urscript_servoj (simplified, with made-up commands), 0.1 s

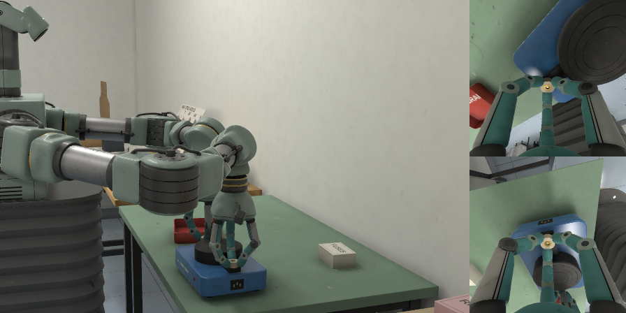R joints 81 51 -80 109 -133 116 58, 471 -267 76, 0 0 -100, -78 63 0, 18, tips 0 -16 146, 14 9 146, -16 9 146. L joints 84 1 -85 87 -135 117 -52, 461 -83 76, 0 0 -100, -14 -99 0, 17, tips 0 16 145, 14 -8 146, -15 -10 147. Torso joints 303. Base. Camera 114 -1424 489, 29 94 -16, 96 -30 0
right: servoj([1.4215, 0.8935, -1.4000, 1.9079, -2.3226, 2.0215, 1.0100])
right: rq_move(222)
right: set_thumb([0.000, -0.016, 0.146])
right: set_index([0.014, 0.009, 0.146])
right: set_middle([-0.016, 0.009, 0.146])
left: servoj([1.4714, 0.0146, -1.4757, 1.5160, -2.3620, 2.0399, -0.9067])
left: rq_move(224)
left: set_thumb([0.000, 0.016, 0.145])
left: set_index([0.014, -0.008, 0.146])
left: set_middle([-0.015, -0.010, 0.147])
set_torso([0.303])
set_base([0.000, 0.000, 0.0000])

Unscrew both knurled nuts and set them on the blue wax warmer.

right: servoj([1.4940, 0.8963, -1.4890, 1.9043, -2.2507, 1.9540, 0.5084])
right: rq_move(249)
right: set_thumb([0.000, -0.003, 0.140])
right: set_index([0.000, -0.001, 0.137])
right: set_middle([0.000, 0.001, 0.138])
left: servoj([1.4252, 0.0060, -1.3998, 1.5117, -2.4733, 2.1483, -0.4170])
left: rq_move(251)
left: set_thumb([0.000, 0.006, 0.140])
left: set_index([-0.002, -0.003, 0.137])
left: set_middle([0.002, 0.003, 0.136])
set_torso([0.301])
set_base([0.000, 0.000, -0.0001])
